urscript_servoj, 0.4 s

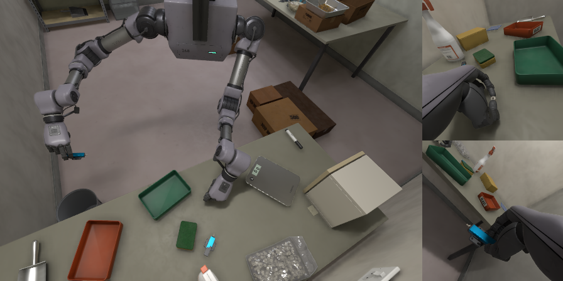R joints 0 63 102 70 -46 -26, 530 -515 115, 30 -10 -95, 84 50 21, 13, tips 15 31 124, 22 60 124, 5 57 125, -12 43 55, -28 40 50. L joints 34 -12 72 14 -76 -7, 634 70 15, -15 -31 -94, -95 32 4, 1, tips 16 -33 108, 22 -55 109, 5 -44 67, -12 -41 60, -27 -38 55. Torso joints 355. Base. Camera 949 31 871, -57 4 -82, -2 100 7
servoj([0.0082, 1.0976, 1.7776, 1.2247, -0.7946, -0.4568]) # right
rq_move(221) # right
set_thumb([0.015, 0.031, 0.124]) # right
set_index([0.022, 0.060, 0.124]) # right
set_middle([0.005, 0.057, 0.125]) # right
set_ring([-0.012, 0.043, 0.055]) # right
set_little([-0.028, 0.040, 0.050]) # right
servoj([0.5933, -0.2169, 1.2528, 0.2508, -1.3200, -0.1283]) # left
rq_move(253) # left
set_thumb([0.016, -0.033, 0.108]) # left
set_index([0.022, -0.055, 0.109]) # left
set_middle([0.005, -0.044, 0.067]) # left
set_ring([-0.012, -0.041, 0.060]) # left
set_little([-0.027, -0.038, 0.055]) # left
set_torso([0.355])
set_base([0.000, 0.000, 0.0000])

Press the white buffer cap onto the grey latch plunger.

servoj([0.2332, 0.7636, 1.8087, 1.0152, -1.1450, -0.2238]) # right
rq_move(255) # right
set_thumb([0.017, 0.056, 0.115]) # right
set_index([0.021, 0.050, 0.121]) # right
set_middle([0.005, 0.042, 0.117]) # right
set_little([-0.027, 0.040, 0.051]) # right
servoj([0.6392, -0.1975, 1.3114, 0.3783, -1.4099, 0.0322]) # left
rq_move(255) # left
set_thumb([0.016, -0.035, 0.107]) # left
set_index([0.022, -0.053, 0.108]) # left
set_middle([0.005, -0.044, 0.068]) # left
set_ring([-0.011, -0.041, 0.060]) # left
set_little([-0.027, -0.039, 0.055]) # left
set_base([0.000, 0.000, 0.0001])
